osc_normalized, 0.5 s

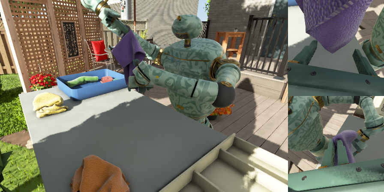R 524 -75 1208, -49 61 -63, 78 63 0, 8. L 500 -12 937, -39 -69 -60, -87 49 0, 85. Base. Camera 975 620 1232, -58 -72 -39, -78 62 1

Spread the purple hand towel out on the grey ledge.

[0.000, 0.000, 0.000, 0.000, 0.000, 0.000, 0.87, -0.007, -0.013, -0.010, 0.000, 0.000, 0.000, -0.55, 0.000, 0.000, 0.000]
